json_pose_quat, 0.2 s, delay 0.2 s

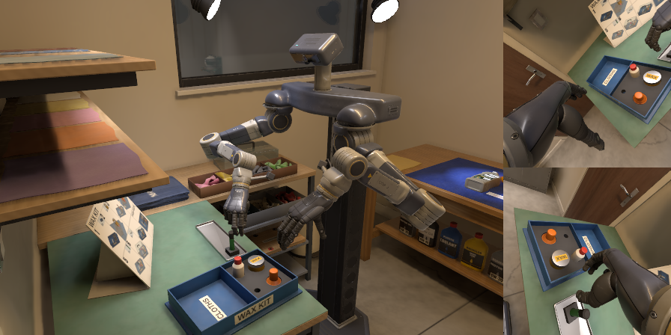R 426 49 945, 0 1 -100, 73 68 1, 42, tips 15 18 124, 24 75 125, 6 76 125, -10 40 66, -21 39 59. L 417 361 1062, 0 0 -100, -94 33 0, 96, tips 15 12 123, 21 -106 124, 4 -106 125, -13 -107 122, -28 -104 102. Base. Camera 955 988 1576, -49 -80 -35, -85 53 -3
{"right": {"position": [0.426, 0.049, 0.945], "rotation": [0.001, 0.400, 0.917, 0.003], "gripper": 0.042, "thumb": [0.015, 0.018, 0.124], "index": [0.024, 0.075, 0.125], "middle": [0.006, 0.076, 0.125], "ring": [-0.010, 0.040, 0.066], "little": [-0.021, 0.039, 0.059]}, "left": {"position": [0.417, 0.361, 1.062], "rotation": [0.001, -0.577, 0.817, 0.000], "gripper": 0.096, "thumb": [0.015, 0.012, 0.123], "index": [0.021, -0.106, 0.124], "middle": [0.004, -0.106, 0.125], "ring": [-0.013, -0.107, 0.122], "little": [-0.028, -0.104, 0.102]}, "base": [0.000, 0.000, 0.000]}

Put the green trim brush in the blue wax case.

{"right": {"position": [0.431, -0.017, 0.927], "rotation": [0.001, 0.435, 0.900, 0.000], "thumb": [0.014, 0.019, 0.124], "middle": [0.006, 0.075, 0.125], "little": [-0.022, 0.040, 0.059]}}
